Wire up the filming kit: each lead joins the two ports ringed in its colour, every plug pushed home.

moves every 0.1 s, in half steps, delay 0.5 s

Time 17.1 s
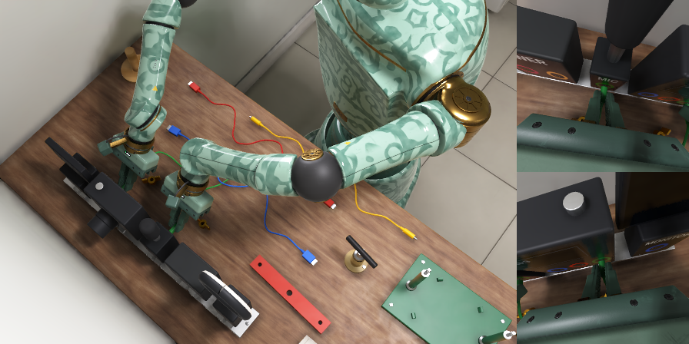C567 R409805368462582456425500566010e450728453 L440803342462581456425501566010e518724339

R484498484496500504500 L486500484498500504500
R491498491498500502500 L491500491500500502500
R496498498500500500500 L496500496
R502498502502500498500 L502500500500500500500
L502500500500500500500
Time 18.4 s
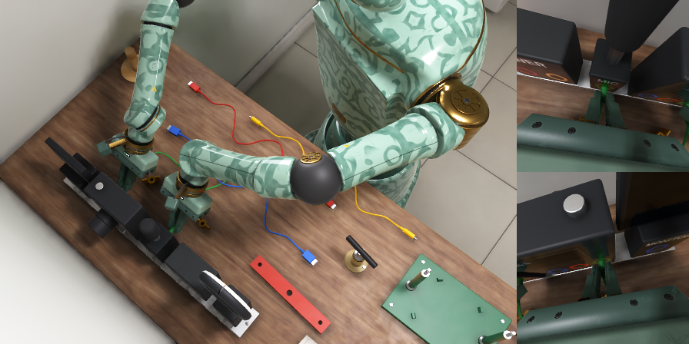C567 R409805368462582457425500566010e449727454 L440803342462581456425500566010e518723338

R504494502 L504496500
R509482509 L509484507
R516468520500502500500 L519470514500496500504
R523454529500512500503 L536456516500488500500
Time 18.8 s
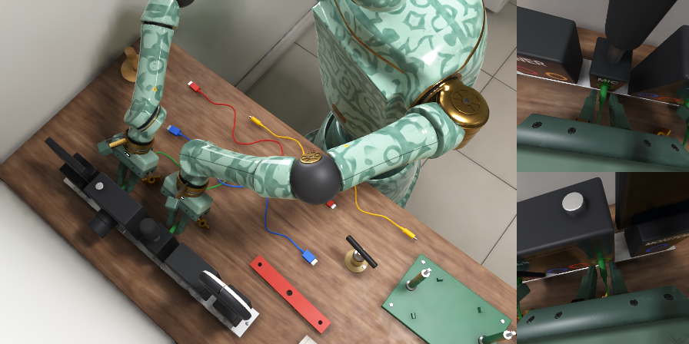C567 R409806368462582457425500566023e449728454 L440803342462581456425500566022e518723339

R526450533500522498507 L551450510500480500508
R525454533500530498500 L561456495500472500500
R521462530500536500504 L564464485500466500504
R519468530502538500500 L566470481500462500500
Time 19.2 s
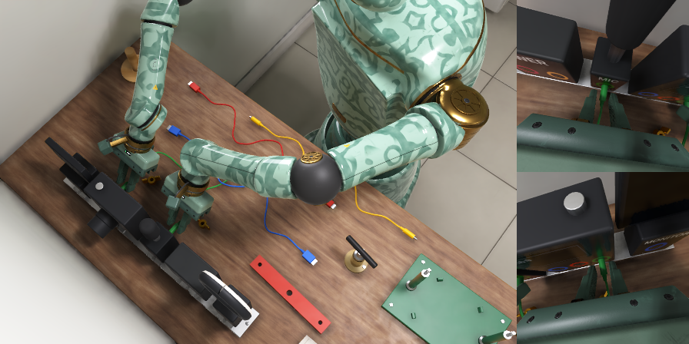C567 R410804369462582457425500566023e449726455 L441802343462581456425500566022e518722338

R519472532502538498500 L569474479500460498500
R522476535500540498500 L571480480500460498500
R524482537500540500500 L571488480500462500500
R526488539500540500500 L573492478500462500500
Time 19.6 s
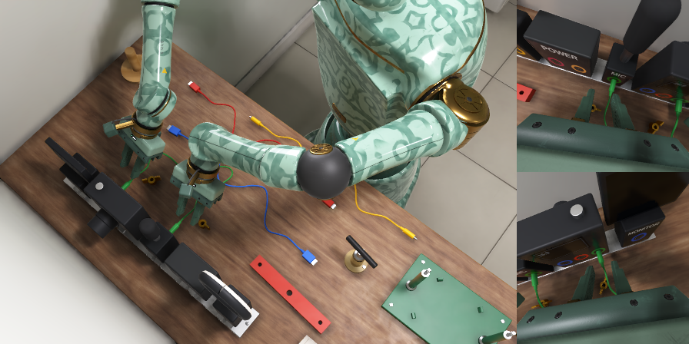C567 R414795376457582462434500576030e450717460 L450793345467581452417500556030e521712337

R528494541500538498500 L575496480500462498500
R530498542500538498500 L575498480500462498500
R528500541500540500500 L574500482500462500500
R528504541502540500500 L577500480500460500500
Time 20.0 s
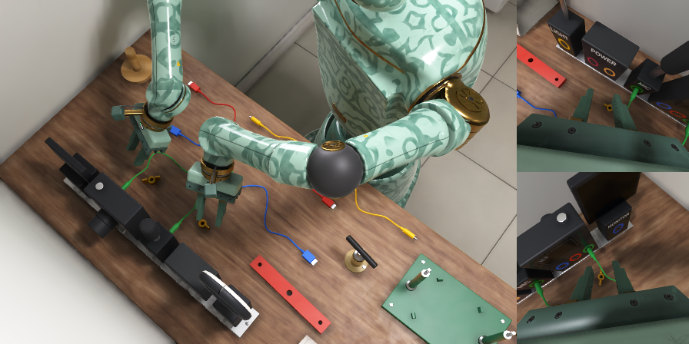C567 R418789382448582476458500591034e452709460 L464788341481582445405500532034e525706335

R528508539502538498500 L572502482500462500500
R526514537500540498500 L570506484500462498500
R524518535500540498500 L568512485500462498500
R523524531500538500500 L564518487498462500500
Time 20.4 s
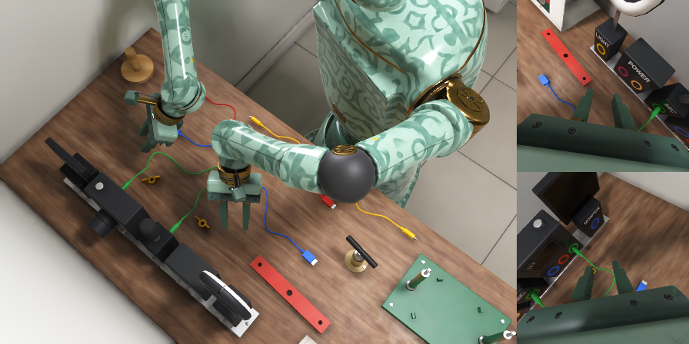C567 R423787391444582491485501599034e454705459 L479787336497582443400500506034e529703331

R521530528500540500500 L562526487498462500500
R517536526500540498500 L558532488500464498500
R516540522500538498500 L553540490500464498500
R516542520500538500500 L547546491500464500500
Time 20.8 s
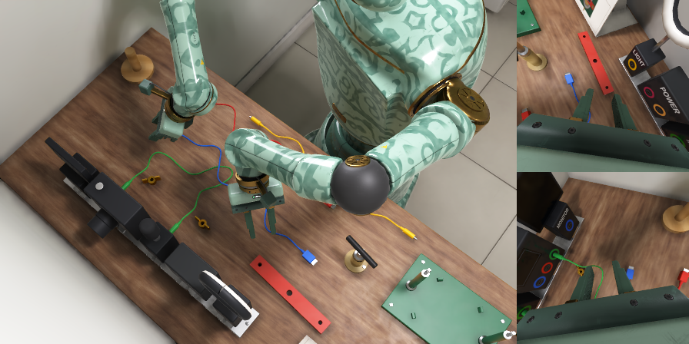C567 R429789399443582508514500599034e455704456 L494788332512582444402500478034e534702326

R516540520500536500500 L543548493500464500500
R512530515500528500500 L535538496500472500500
R511522513500520500500 L524526499500482500500
R505510509500512500500 L512512499500490500500
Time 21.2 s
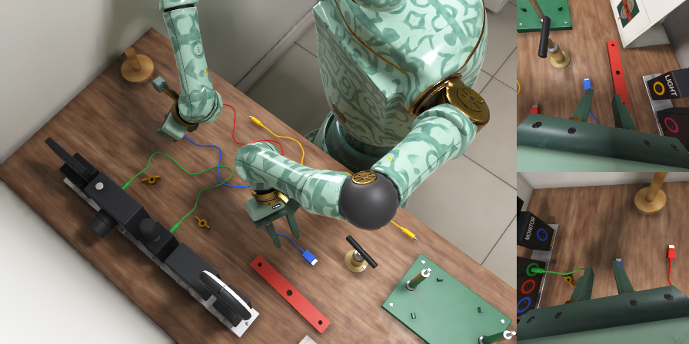C567 R433795405448582524542500591034e455708451 L507793330527582449412500453034e538706321

R502502502 L504504500
hold
hold
hold
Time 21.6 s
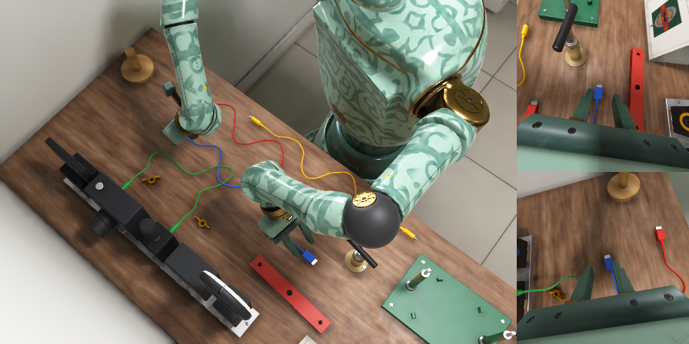C567 R436803409456582536563500578034e455714447 L516802328539582457426500433034e539714316

hold
hold
hold
hold
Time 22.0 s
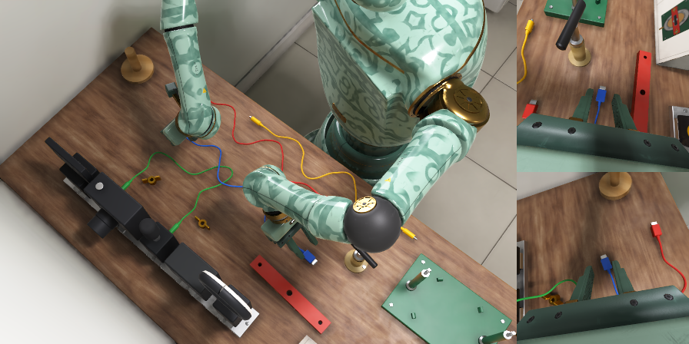C567 R437804410457582538567500574034e454715447 L517804328541582459429500429034e540715315

R499510506500494500500 L502508498
R495520509500488500500 L502520498
R492530513500484500500 L502532496
R492532515500482500500 L502538496500502500500e497534494
R494536513500486500500 L502538498e499538492
R497536508500492500500 L502532500e503542488
R500532502500496500500 L502524500
R500524500 L502518500
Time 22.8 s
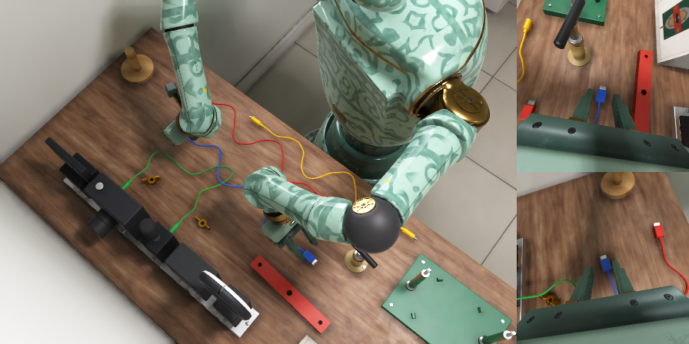C567 R436806411456582537564500577034e454716448 L517806328541582459429500430034e539716315

R500512500
R502504502
hold
R502500502500500500466 L500500500500500502466
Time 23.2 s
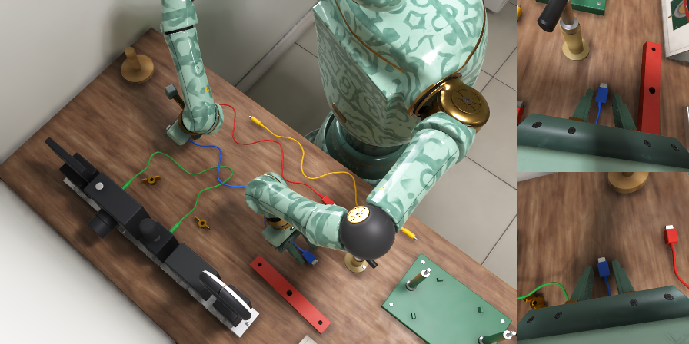C567 R435814413453582532556500583034e452720449 L517814327541582459429501430034e539724313

hold
R500500500 L500498500500500500500
L500498500
hold
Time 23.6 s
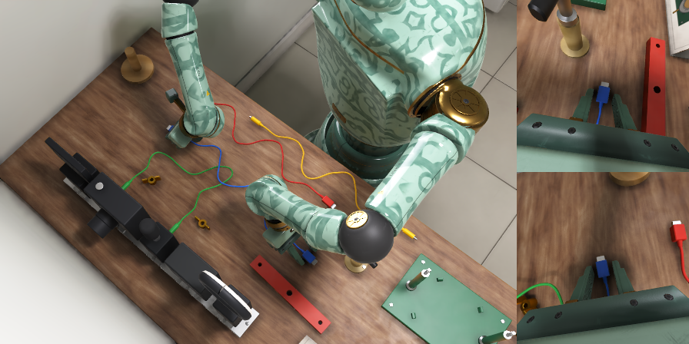C567 R435817413453582532555500583034e452723449 L517816327541582459429500430034e539726313

hold
R500480500500498500500 L500478502500502500500
R498458500500494500500 L494456503500504500500
R496442498500486500500 L483428510500516500500
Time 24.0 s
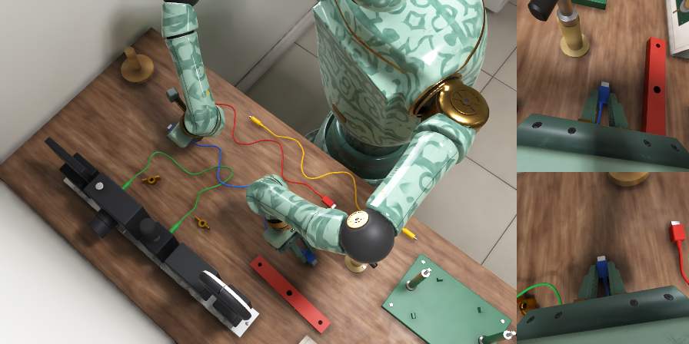C567 R435817413453582532555499583019e452723449 L517816327540582459429500430019e539726313

R494442497500476500500 L470414517500528500500
R492440497500468500500 L460406520500534500500
R490440497500464502500 L455408523500538498500
R491440495500462502500 L449414526500540500500
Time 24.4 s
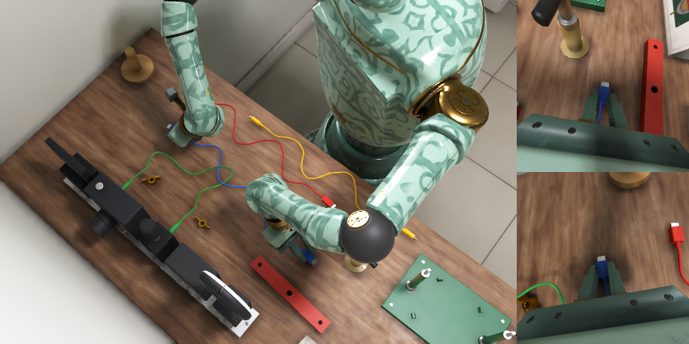C567 R434815413452582531554499584019e452722449 L517813327540582459428500431019e539725313

R491440493500460500500 L444424530498540500500
R491440493500460500500 L438438533498540500500
R489440495500462500500e506466555 L431450539500540500500
R487444494500462502500e499486560 L423466544500540500500
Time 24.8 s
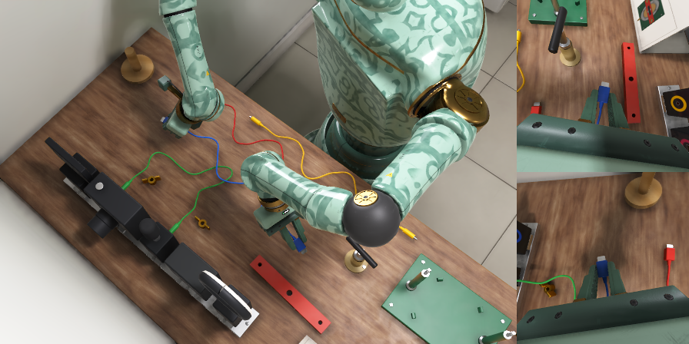C567 R433803412447582522538500593019e453712454 L510796330531582452415500447019e539712316

R485448492500462502500e497494564 L416478547500540500500
R479458494500460500500e499496560 L410488552500540502500
R471464493500462500500e495510560 L407496554502540502500
R465472492500462502500e492524557 L407500556500542502500
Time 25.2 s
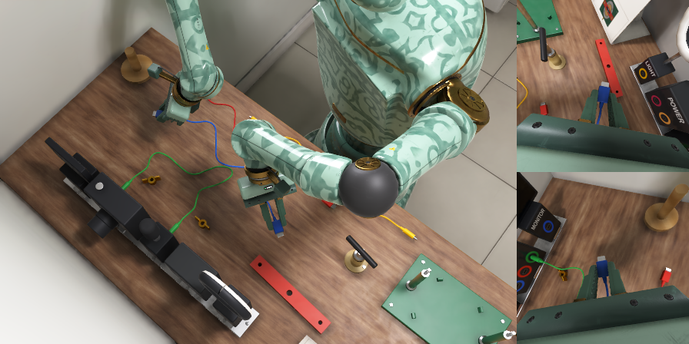C567 R431790411443582506510500600019e454702464 L498781337516581444404500474019e537700325

R459480491500462502500e492526549 L405500556500542500500
R451490488500460502500e493526542 L405500558500542502500
R447500486500460502500e488542535 L407502556502540502500
R442518479500460502500e484552520 L406510552502540502500
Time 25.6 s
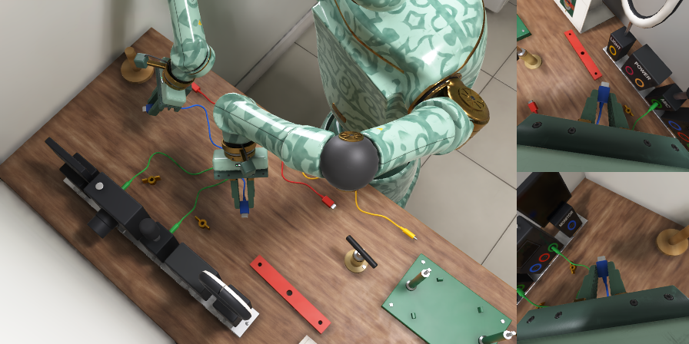C567 R427781409444582490481500598019e454699477 L480777347499581442400501502019e530698335

R437536473500462502500 L402522545500540502500
R438558461500466502500 L404544530500538502500
R443574453500472502500 L412566512500534502500
R451586450500478500500 L429586490500528502500
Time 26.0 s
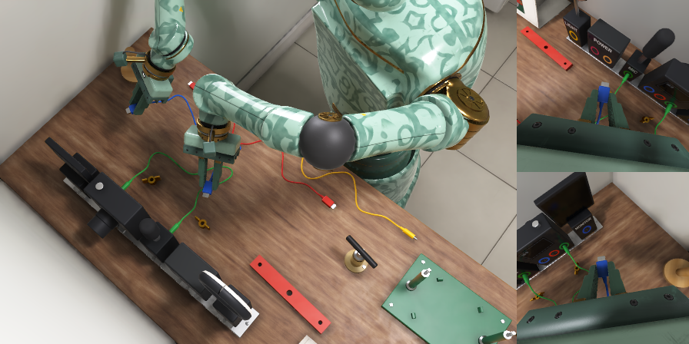C567 R417778407449582474455500589019e452704487 L461777359482581445405501531019e522701346

R459586451500484500500 L444594476500520502500
R470568460500488502500 L465578474502512502500e491576491
R481548472500492502500 L480556480502506500500e497564490
R492524485 L493528487e499538492
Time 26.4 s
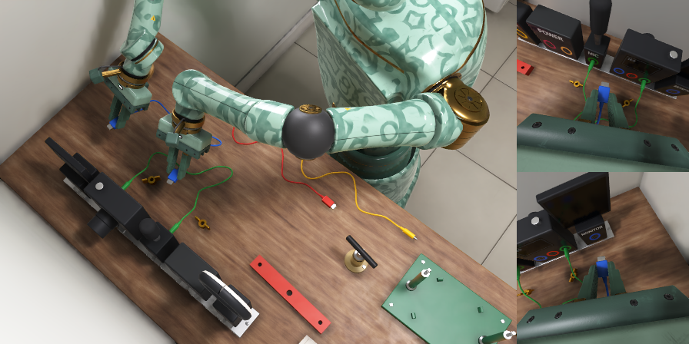C567 R405787400457582462433500574019e449715487 L441783367468581451417501556019e515710355

L501510494
hold
hold
hold
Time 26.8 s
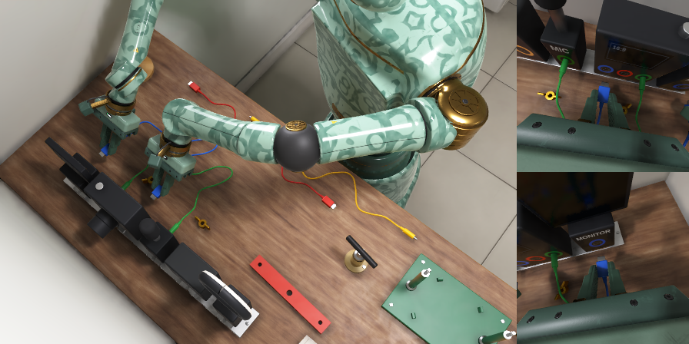C567 R396803391462582458425499566019e446727476 L430800364462582456425500566019e511727356

hold
hold
hold
hold
hold
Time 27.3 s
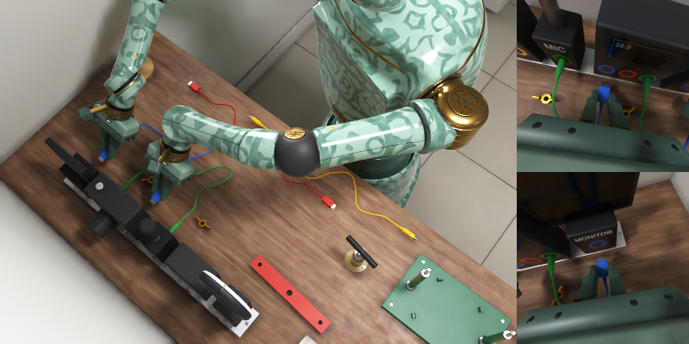C567 R396805390462582457425499566019e446730473 L429802362462582457425500566019e511732355

hold
R502496500
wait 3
R497500494498498500500 L495502491
R491500487 L488504485
R490500485 L486502482
R489498487 L488500485
R491496489 L491498487
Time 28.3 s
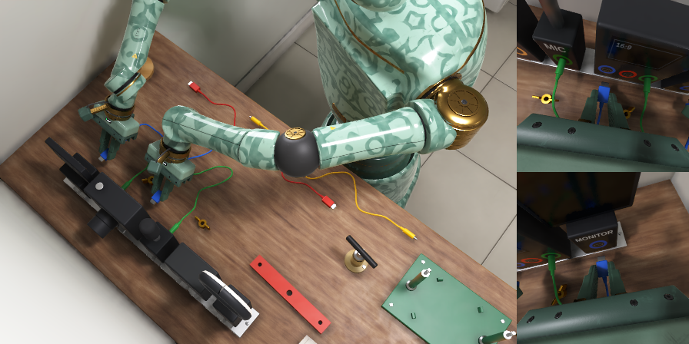C567 R396805390462582457425499566019e446730473 L429802362462582457425500566019e511732355

R491498489 L491498489
R491500489 L489498489
R489500489500500502500 L489498487498502502500
R487498487498500504500 L488500485
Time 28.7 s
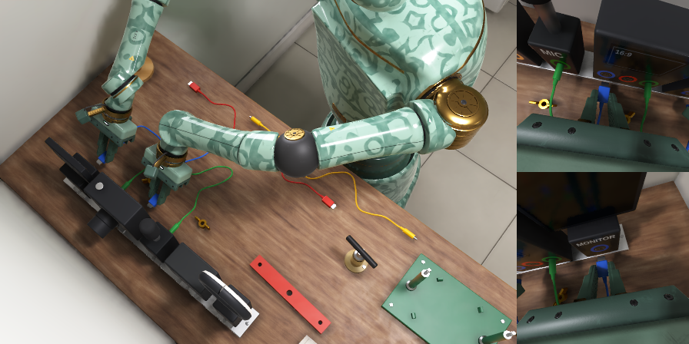C567 R395805388463582456424500565019e446731471 L427803360462582457425500566019e511734356

R486498482496500504500 L482500480496500504500
R482498480496500504500 L478500477495500506500
R478498477495500506500 L475500475493502507500
L475500475
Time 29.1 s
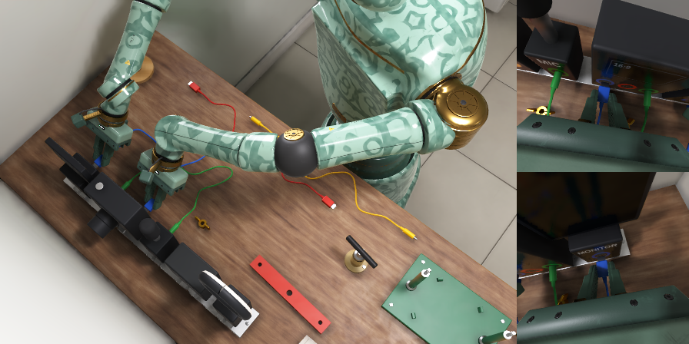C567 R392805385463582456424500565019e446733468 L425803357462582456425500566019e510735357

R482498482493500505500
hold
L480500480
L482500482
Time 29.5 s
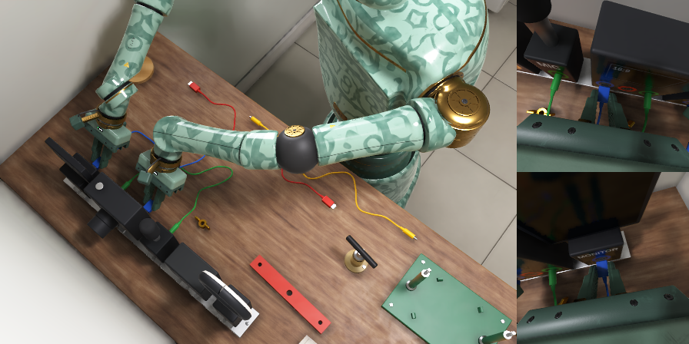C567 R391805384462581456424500565019e447734465 L425803356462581455425501566019e510737359

R489496489498500504500 L485500486498502504500
R493496493500500502500 L491500493500502504500
R498496498500500500500 L496500498502502502500
R502496500500500500500 L502500502502502500500
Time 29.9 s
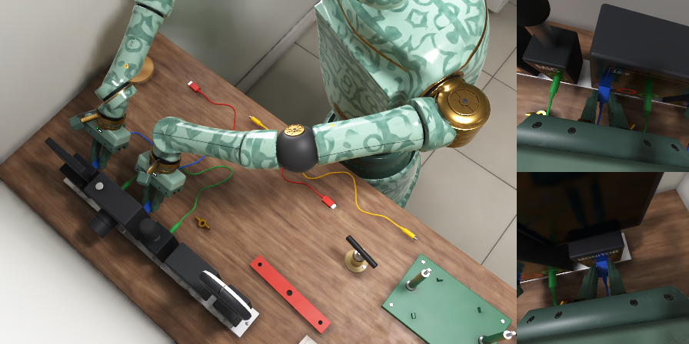C567 R391805383462581455424500565019e447735465 L424803356462581455425501566019e510738359

R502496500 L502500502
R502496500 L502500502
hold
hold
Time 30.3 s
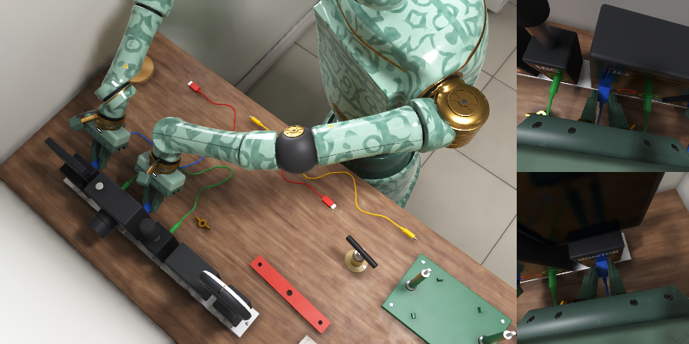C567 R391805383462581456424500565019e447734465 L424803356462581455425501566019e510737358

R502498500500500500512 L502500502500500500512
hold
R502498502 L502498502
hold
R505490507 L506492503
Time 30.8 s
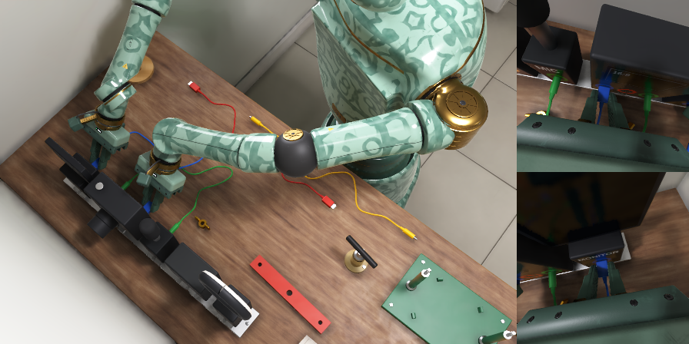C567 R391805383462582456424500565019e446733465 L424803356461581456425500566019e510736357

R515476514 L513480510
R525462525500506500500 L528464517502494500500
R536454538500514500500 L550452522502486500500
R540452543500524498500 L569450516500478500500
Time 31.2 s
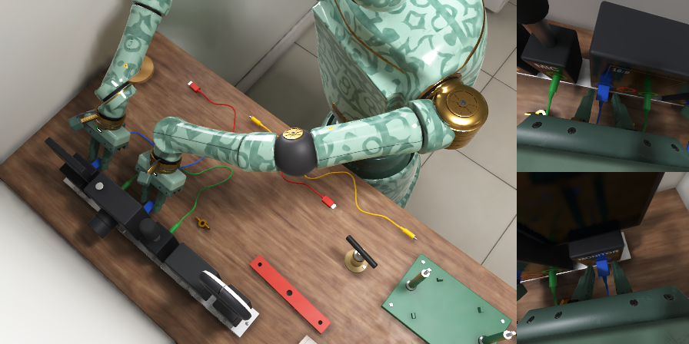C567 R391805384462582456424500565031e447733466 L424803356461581456425500566031e510736357

R541456545500532498500 L582458507498470500500
R542464543500536498500 L587468500500466498500
R543470545500538498500 L589472498500464498500
R543476547500538498500 L589476498500464500500
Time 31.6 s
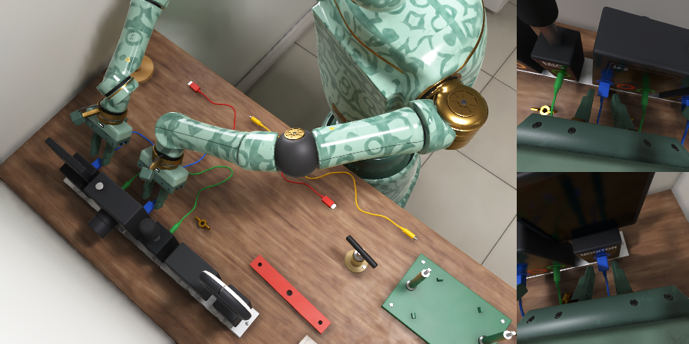C567 R394801386461582457425500567031e446729470 L427800358462581456424500565031e511731355

R543480547500538500500 L589482500500462500500
R545486547500538500500 L591488500500462498500
R549492550502540498500 L593492500500462498500e514482479
R549496550502540498500 L593496500500464498500
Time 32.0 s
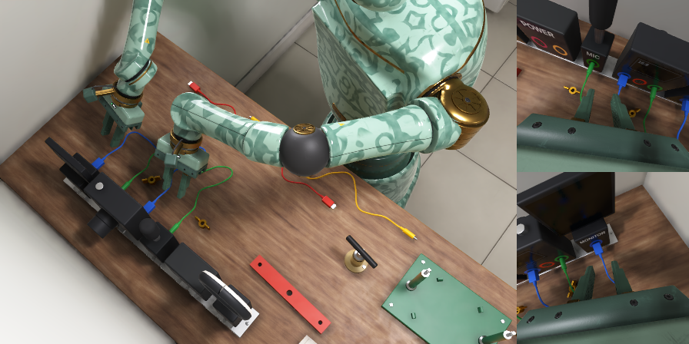C567 R402792395453581466441500580031e447719478 L442791360471581450413500550031e514719350

R549498550500538498500 L591498500500464498500
R551502552500538498500 L592500502500464500500
R551502552500538498500 L592500504500464500500
R551502550502538498500 L594500502500462498500
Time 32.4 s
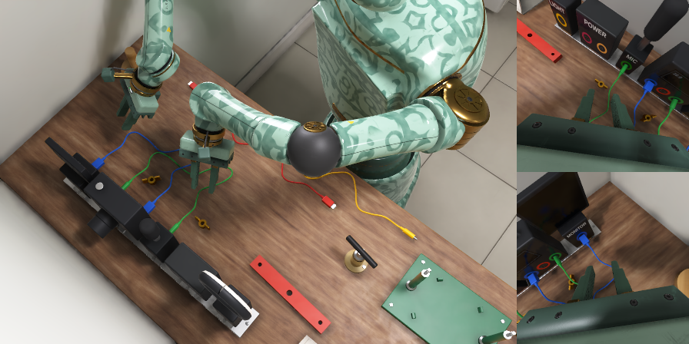C567 R410788405446581479464500593031e449713482 L460787360484581444403499526031e517711347

R551502550502538498500 L592498502500464498500
R551506550502540498500 L592502502500464498500
R549512548500540498500 L588506504500464498500
R547518546500540498500 L586514504500462498500
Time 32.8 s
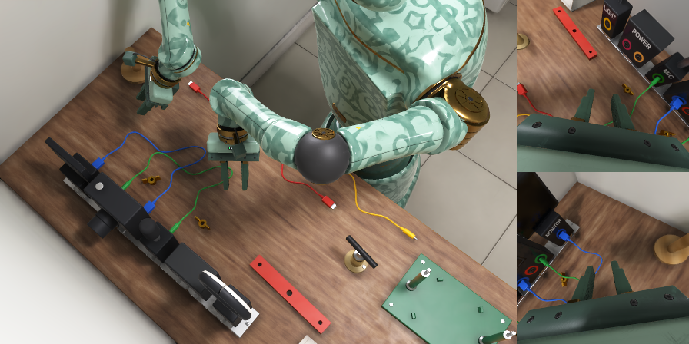C567 R420787416443582494491501600031e450709483 L479787360499582442400499502031e520708342

R543524543500538498500 L582520505500464500500e510536465
R542532541502538498500 L578528505500464500500e510548461
R540538537502538500500 L572536504500464498500
R536544534500538500500 L568544506500464498500
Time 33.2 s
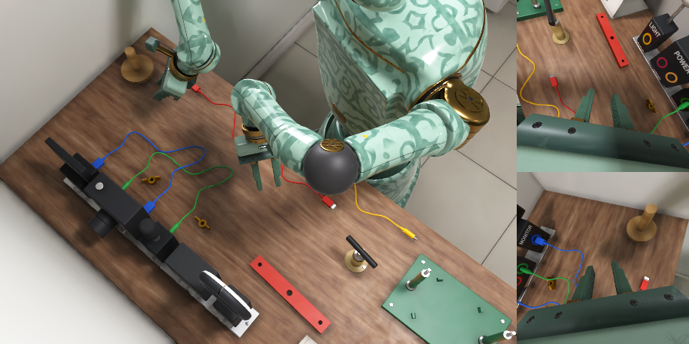C567 R431787426444582510518500598031e451706483 L498787361513582444403500476031e524708336

R533548532500536498500 L562550505500466500500
R529544527500532498500 L550548506500472500500
R522532519500524500500 L536538504500480500500
R513520511500514500500 L522522502500488500500
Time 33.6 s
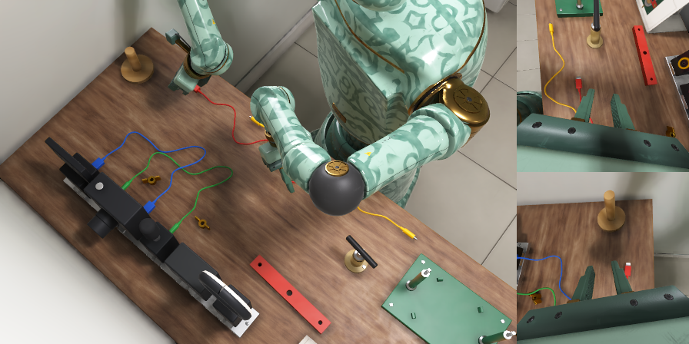C567 R440792435449582525545500589031e450708481 L515791361527582449412499452031e526715329

L510508501500494500500
hold
R502498500 L500500500
hold
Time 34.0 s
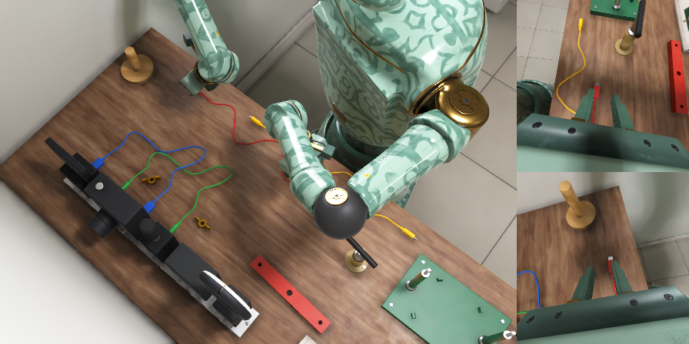C567 R447802442458582538566500575031e448716477 L528801362539582458426500433031e528727323

hold
hold
R497516506 L502516498
R492534513500498500500 L502534496
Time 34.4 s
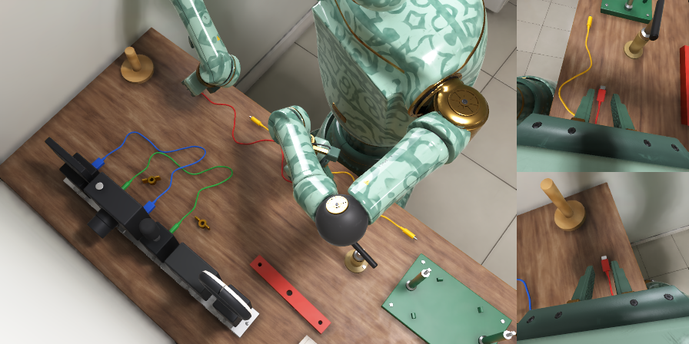C567 R448804443460582541571500571031e447718477 L530804362541582460430500428031e529730321

R492548515 L503544494500502500500
R495548511 L500544496500502500500
R499540506 L502538498
R500530502 L502528500
R500516500 L502514500
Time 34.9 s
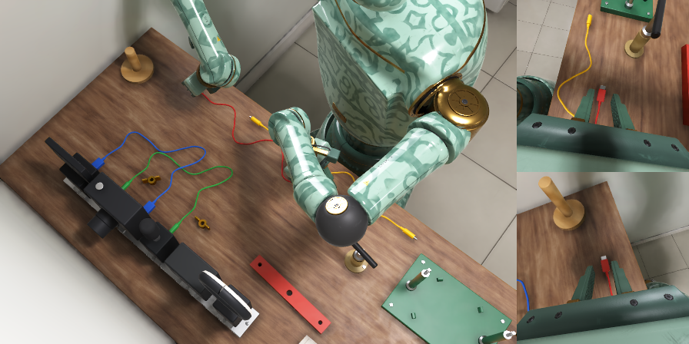C567 R448806444460582541571500571031e447719477 L531806362541582460430500428031e529731321

hold
L500500500
R502500500500500500469 L500500500500500500469
hold
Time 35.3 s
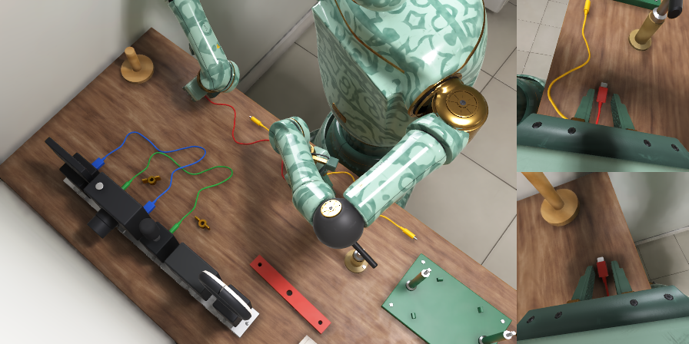C567 R447816446460582540570499571031e446725477 L531815361541582460430500429031e528737322

hold
hold
hold
R500500500
hold
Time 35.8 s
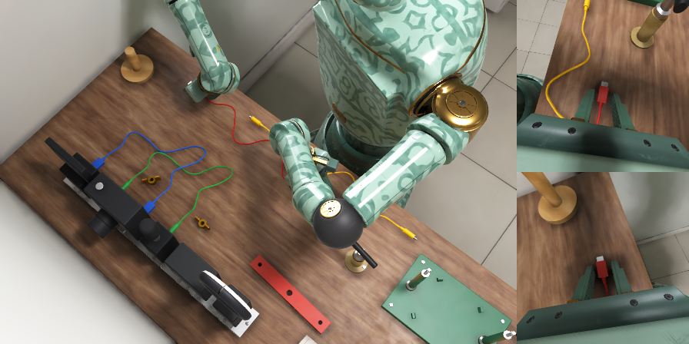C567 R447817446460582541570499571023e446726476 L531816361541582459430500429029e528738322

hold
R500480498498498500500 L500482500
R498458496498494500500 L498464500500504500500
R499438492500486500500 L494444497500512500500
R498428486502476500500 L491436495500522500500
R494424479502468500500 L487432492500528500500e499438508
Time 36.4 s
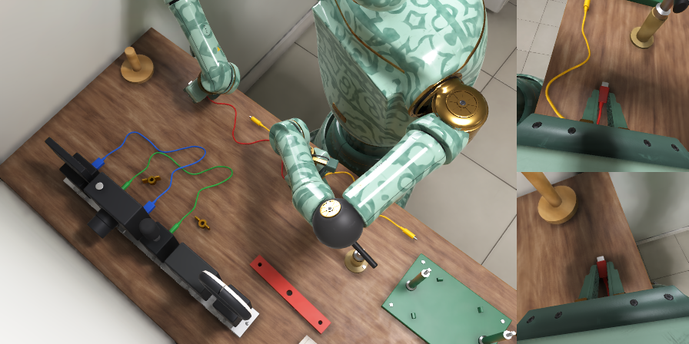C567 R447817446460582541570499571016e446726476 L531816361541582459430500429016e528738322

R495424475500464502500 L483432492500534500500e501436510
R495424475500462502500 L481432492500536500500
R495424475500462500500 L483432492498536498500
R495428473502462500500 L483432490498536498500
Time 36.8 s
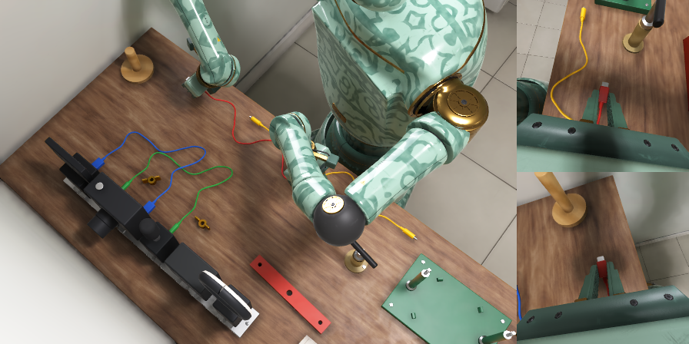C567 R447808445457582537565500576016e447721478 L530808361538582457426500433016e528733322

R496430467500462502500 L479434490500536500500
R494438461500462502500 L477440489500536500500
R493448457500462500500 L473446489500536500500
R490458449500462500500 L465454486500536500500
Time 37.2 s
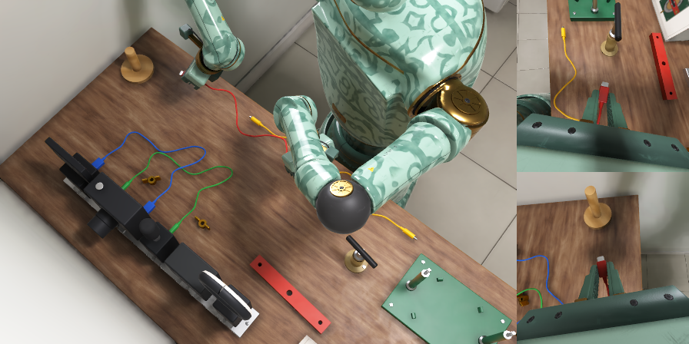C567 R445792440448582524543500591016e450708482 L526794359527582449412500453016e529719324

R490466443500462500500 L460460483500534500500
R491476433500460502500 L454468479500536500500
R490486428500460502500 L448478476500536502500
R489492422500462502500 L442486475500536502500
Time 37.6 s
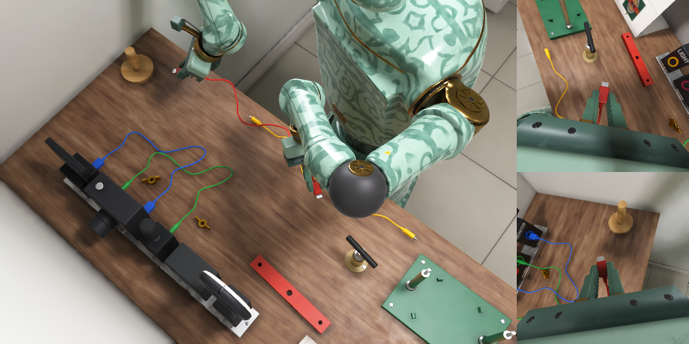C567 R444779432444582509516500599016e455699487 L522781357513582444402500479016e533704326

R489496420500462500500 L438492475500536500500
R489498418498462500500 L437498473500536500500
R489502418498460500500 L433502470500536502500
R485510414498460502500 L431512468500536502500e509520477
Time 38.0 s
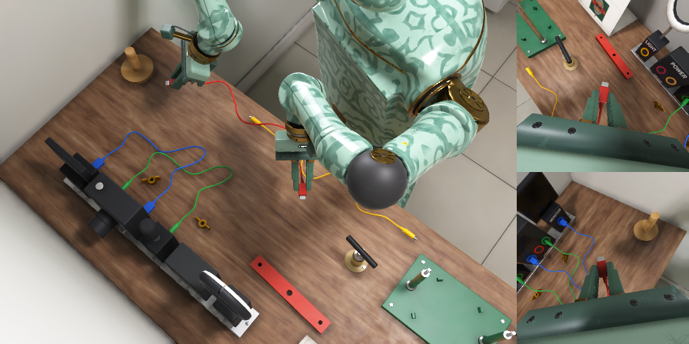C567 R442773420443582494488499599016e456697487 L513773353498582442400500505016e539695326

R479524413500462502500 L430524464500536500500e503534472
R471542414500464500500 L430544458500534500500e499540472
R467560418498468500500 L433558454500532502500e495546475
R462574427498476500500 L441572455500526502500e491558473
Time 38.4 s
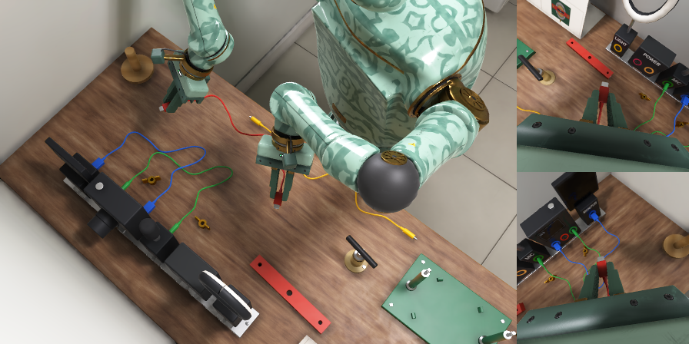C567 R439772403447582478461499592016e455698481 L499772348483582445405500530016e543693324

R460584439498482502500 L449578454500518502500
R460588447498486502500 L457584455500514500500
R463586456500490500500 L464580460500512500500
R470570464500492500500 L473564471502508502500
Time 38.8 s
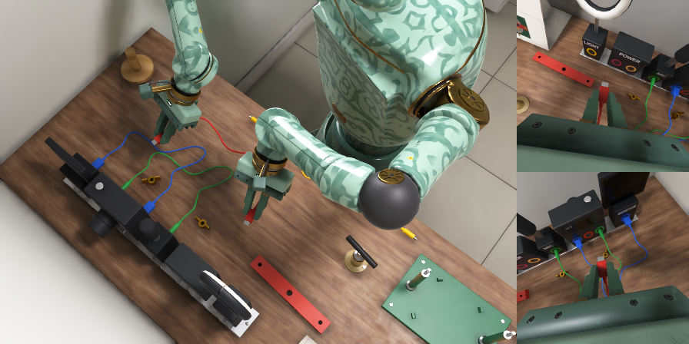C567 R434778385455582465438499578016e452704472 L485778339470582450415501553016e544698319

R479548475 L482544480502506502500
R489524489 L493522489
R498508498500500500500 L498508498
R502502502
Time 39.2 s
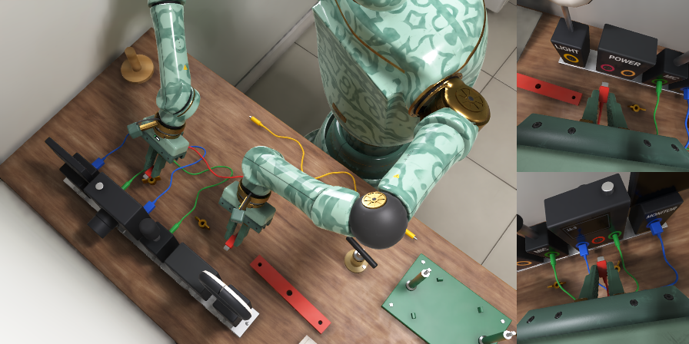C567 R426796372460582459428499570016e449718461 L474795330464581454423501564016e541711315

hold
hold
hold
L502498500
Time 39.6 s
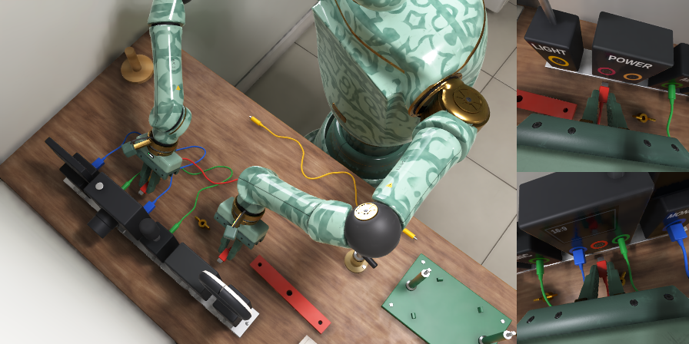C567 R422804367461582458426500567016e449727455 L470802326461581457425500567016e540718313

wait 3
R492500495498498500500 L497500494
R487502490 L491500487500498500500
R485502486 L490500485
R487498487500498502500 L489498487
R491498489 L491498491
